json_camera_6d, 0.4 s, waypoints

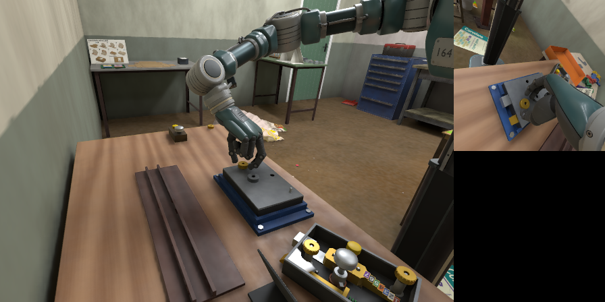R 42 24 608, -4 90 44, 89 23 -40, 31, tips 16 24 125, 24 70 125, 7 70 125, -10 40 66, -21 39 59. Base. Camera 361, 4 -89 -45
{"arm": {"position": [0.042, 0.024, 0.608], "rotation": [0.462, -0.369, 0.806, 0.886, 0.234, -0.401], "gripper": 0.031, "thumb": [0.016, 0.024, 0.125], "index": [0.024, 0.070, 0.125], "middle": [0.007, 0.070, 0.125], "ring": [-0.010, 0.040, 0.066], "little": [-0.021, 0.039, 0.059]}, "base": [0.000, 0.000, 0.000]}

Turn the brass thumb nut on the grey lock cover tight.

{"arm": {"position": [0.043, 0.023, 0.609], "rotation": [-0.438, -0.414, 0.798, 0.898, -0.159, 0.411], "gripper": 0.032, "thumb": [0.016, 0.024, 0.125], "index": [0.024, 0.070, 0.125], "middle": [0.007, 0.071, 0.125], "ring": [-0.010, 0.040, 0.065], "little": [-0.021, 0.039, 0.059]}, "base": [0.000, 0.000, 0.000]}
